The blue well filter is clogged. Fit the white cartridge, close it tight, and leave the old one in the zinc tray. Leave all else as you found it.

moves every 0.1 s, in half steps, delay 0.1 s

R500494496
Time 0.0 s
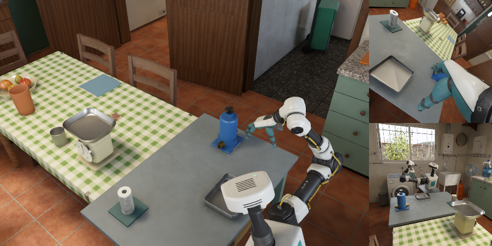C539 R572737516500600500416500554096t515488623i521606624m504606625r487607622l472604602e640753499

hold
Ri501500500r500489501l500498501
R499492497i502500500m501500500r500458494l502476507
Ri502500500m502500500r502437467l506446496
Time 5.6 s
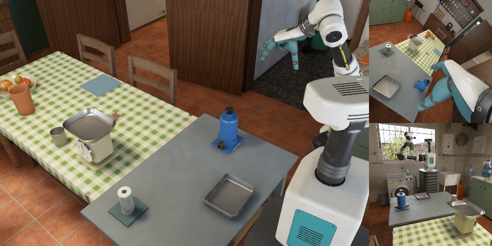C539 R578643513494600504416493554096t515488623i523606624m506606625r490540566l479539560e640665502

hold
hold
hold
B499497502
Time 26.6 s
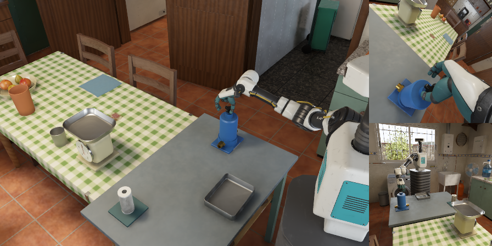C539 R544754595500600500412500548052t518514625i523580625m506581625r490540566l479539559e620716526

R512494518500474500500t498501499
R506494507
R502496494502494501500t499502500
R503498484
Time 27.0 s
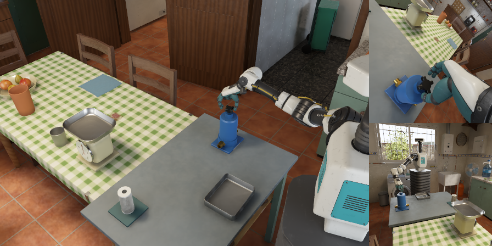C539 R547754599500600500407500535053t516513624i523580625m506581625r490540566l479539559e619712529

R501498483500500500500
hold
hold
hold
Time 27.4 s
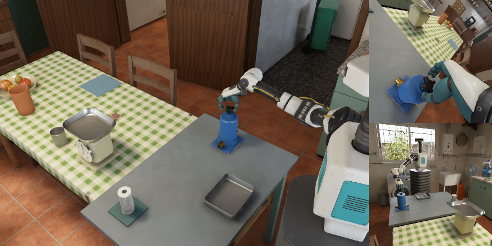C539 R547754597500600500406500535052t515513625i523580625m506581625r490540566l479539559e621713528

hold
hold
R502496494500494500500t500504500i500495500m500496500
R504494495500488500500m500495500
R503494497502490501500t500505500i500495500
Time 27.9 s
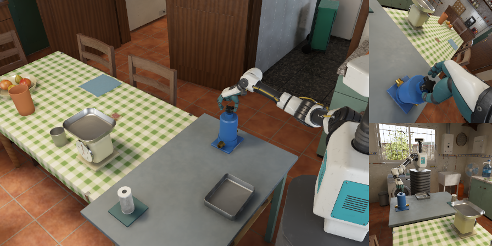C539 R547754597500600500406500534050t515514625i523579625m506580625r490540566l479539559e621713528

Rt500504500i500496500m500495500
Rt500504500i500496500m500495500
R502496496t500504500i500496500
Rt500504500i500496500m500495500
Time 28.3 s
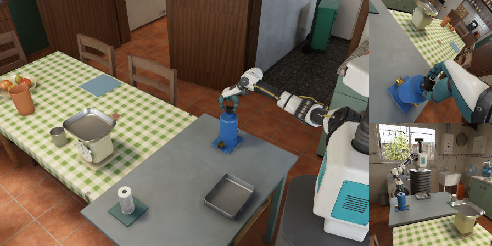C539 R548754597500600501404500529038t515520625i523573625m506573625r490540566l479539559e621712529

Rt500505500i500496500m500496500
Rt500505500i500496500m500495500
Rt500500499i500496500m501500500
Rt500506499i500499500m500498500
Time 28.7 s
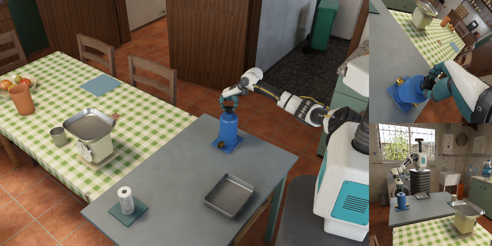C539 R548754597500600501404500529031t515523625i523569625m506569625r490540566l479539559e621712529

Rt501517496i500494499m500493498r500501498l500500498
Rt502527492i499490497m499488495r500500497
Rt502521494i499491497m499490496l501500497
Rt502521494i499491497m499490496r500500497
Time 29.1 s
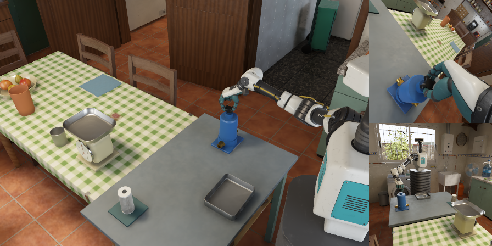C539 R548754597500600501404500529028t515525624i523567625m507568625r490540565l479539558e621712529

Rr500500497l501501497
Rr500500497
Rr500500497l500500498
Rr500501497l500500498
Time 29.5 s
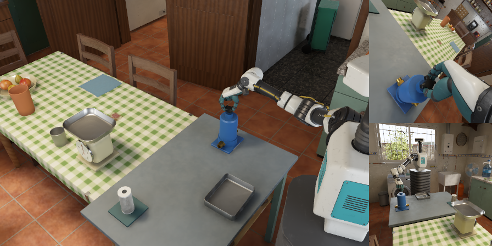C539 R548754597500600501404500529027t516525624i523567625m506567625r490540561l479540555e621712529

R500490496
R500484496
Rt501522494i499490498m499490497r500501498l500501498
R502492496t501521494i500491498
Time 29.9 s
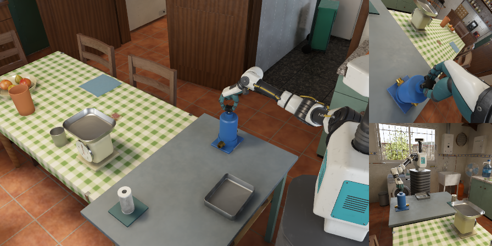C539 R548753597500600501404500530027t516525624i523567625m506567625r490541558l479540553e621712529

hold
Rr500501499l500501499
hold
R502486496
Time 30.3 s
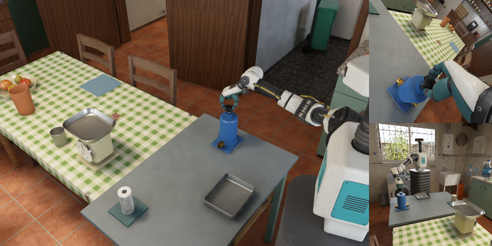C539 R548752597500600501404500529027t515525624i523567625m506568625r490542556l478541551e622712529

R501466494
R506460481
R515470461
R521496441500502500500
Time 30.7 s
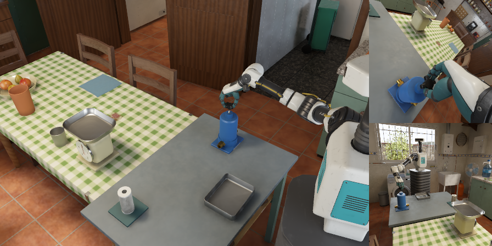C539 R548747595500600501404500530027t515525624i523567625m506568625r490542556l478542551e624710530

R523524425t502522494i499490497m500489496r499501499
R525548417498502499500t502525493i499489497m500487495
R524566413498502499500t503527491i499487496m499486494
R524578414t503528490
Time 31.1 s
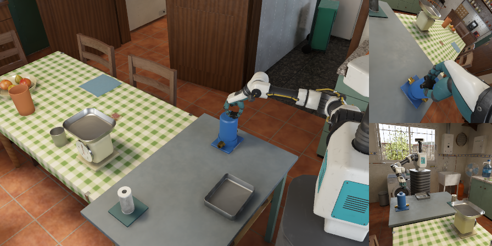C539 R553754580501600501405500531027t515526624i523567625m507568625r490543556l478542550e642703531

R524590419499502502500
R523594427499504502500
R520600432t502520494i499491497m499490496
R518604438498502499500
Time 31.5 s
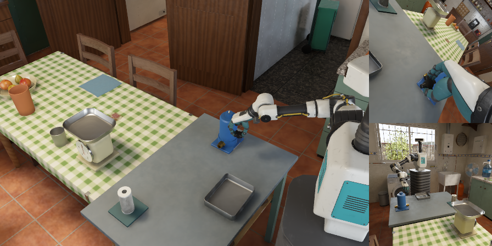C539 R557773565500600501406500533026t515526624i523567625m507568625r489543556l478542550e652705527

R513608449500502500500
R511610459500504500500
R505600472
R503586484t501521494i499490498m499489496
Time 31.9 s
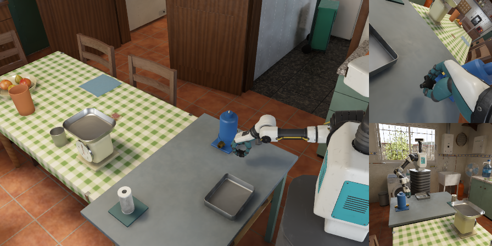C539 R561795555500600500406500535027t516526624i523568625m507568625r489543556l478542550e652727511

R501560494t502524492i499488497m499487495
R501538498t502527492i499487497m499486495
R498514499t502528491i499486496
R499502497
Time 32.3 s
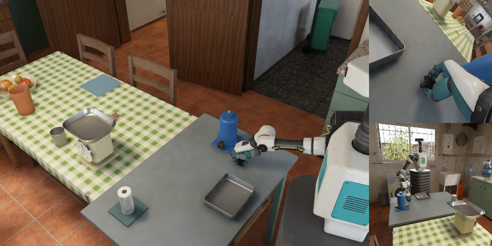C539 R561807554500600500406500535026t516526624i523567625m506567625r489543556l478542550e647736503

hold
hold
Rt502527491i500488496
Rt501513497i500494499m500494498
Rt500499500i500501500m500501500
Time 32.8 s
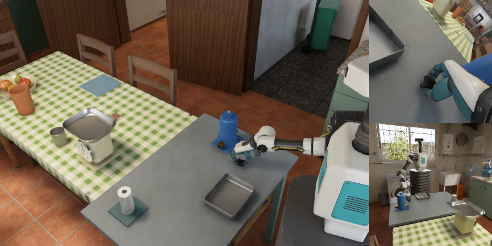C539 R561807554500600500406500535026t516526624i523567625m506567625r489543556l478542550e647736503

R499496497t500498500i500502500m500502500
R499494497t500496500i500504500m500504500
Rt500491500i500510500m500509500r500498502l500499502
R500492500t500491500i500511500m499510500r500499504l500499503
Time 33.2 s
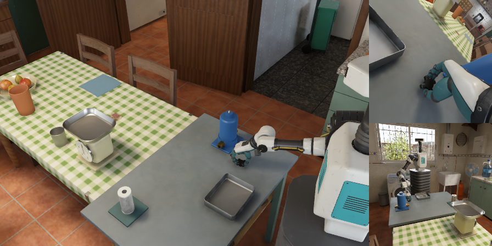C539 R561807554500600500406500535034t516522625i523570625m507571625r489543556l478542550e647736503

Rt500495500i501505500m499505500r501497505l501498506
Rt500499500m500501500r500499506l501500504
Rt500501500r500500504l501500502
Rr500500504l500500502
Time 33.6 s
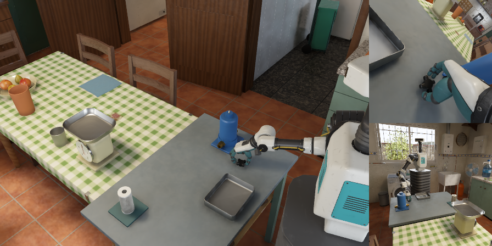C539 R561806554500600500406500535048t515515625i524578625m506578625r490540562l478540556e647736503

Rr500500502
Rr500500502
R498498499l500500502
R496498498r500500501
R496500498
R498498499l501499501
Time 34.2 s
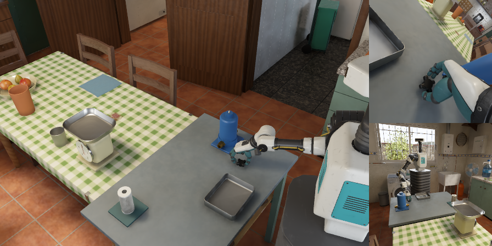C539 R561806554500600500406500535047t515516625i524578625m507578625r490540565l478540559e647736503

hold
hold
R499474497t500492500i500508500m500508500
R498448499
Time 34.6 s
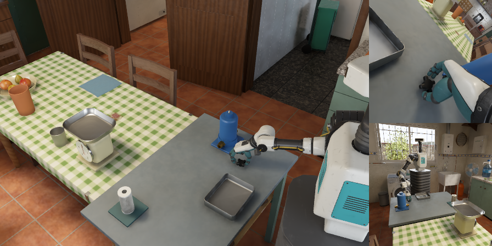C539 R560806554500600500406500535047t515516625i524578625m507578625r490540566l479539560e647736503

R497412503501504498500m500506500
R497388507500508500500
R492374518500510500500
R489374530500512500500
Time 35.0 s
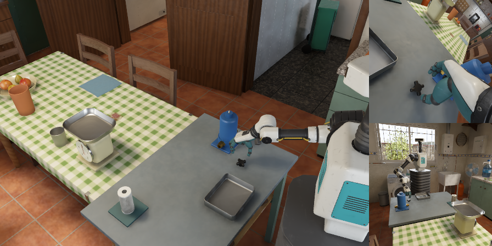C539 R560788556500600501408500538062t515508625i524585625m507585625r490540566l479539560e653726511

R484378548500514500500
R480386563498516499500
R472400580498516499500
R471412594500518500500
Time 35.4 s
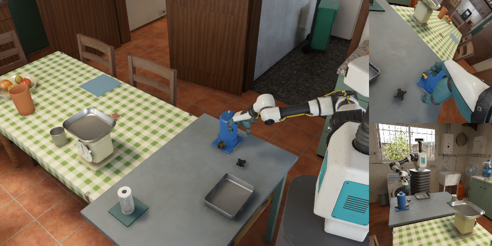C539 R557764567500600500412500547062t515508625i524585625m507585625r490540566l479539560e654701528

R472434597500514500500
R473454593500512500500
R472468586500508500500
R475480579503506499500
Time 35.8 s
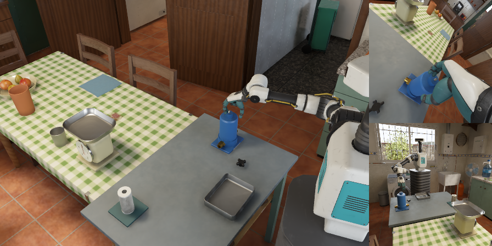C539 R551752587500600499417500556062t515508625i524585625m507585625r490540566l479539560e641708529

R479488559503504499500
R490496528
R498498506
hold
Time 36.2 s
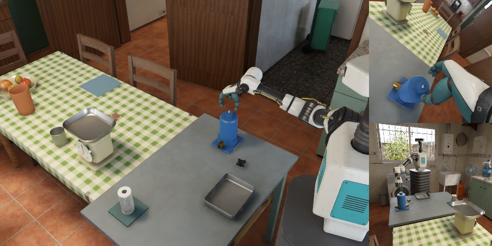C539 R548750597500600499418500558062t515508625i524585625m507585625r490540566l479539560e625714528

hold
hold
hold
hold
hold
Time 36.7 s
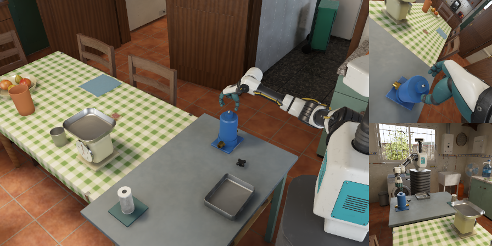C539 R548750597500600500418500558062t515508625i524585625m507585625r490540566l479539560e625714528

hold
R502496496
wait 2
R502494496
hold
R502496496
R502510496t500506500i500495500m500495500
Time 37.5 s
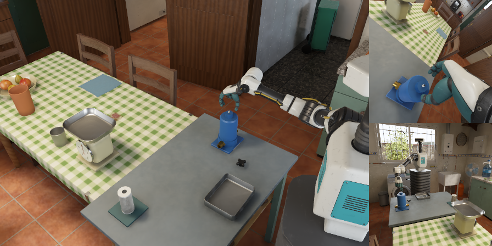C539 R548750597500600500418500558062t515508625i524585625m507585625r490540566l479539560e626714528

R502536496
R502556496t500506500i500495500m500495500
R501554498t500504500i500495500m500495500
R501538498t500504500i500495500m500495500
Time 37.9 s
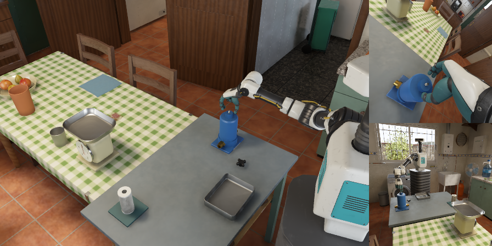C539 R549757597500600500418500558052t515514625i524581625m507580625r490540566l479539560e625717526

R500518496i500495500m500495500
Rt499504500i500495500m500495500
Rt499504500i500495500m500495500
Rt500504500i500495500m500495500
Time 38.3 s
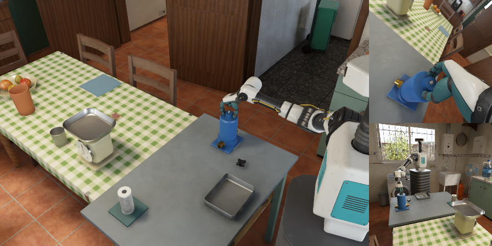C539 R548763597500600500418500558042t515518625i524574625m507574625r490540566l479539560e624719525

Rt500505500i500495500m500495500
R501496498t500505500i500495500m500495500
Rt500505500i499500500m500499500
Rt501514497i499494499m499494498r500500499l500500499
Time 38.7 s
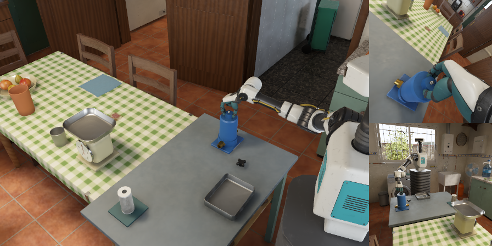C539 R548763597500600500418500558032t515522625i524569626m507569626r490540566l479539560e624719525

Rt503530490i498486496m499487494r500500497l500500497
Rt505542481i498478492m499479490l501500497
Rr500500497
Rt504541481i497477492m499478490r500500497l501501497
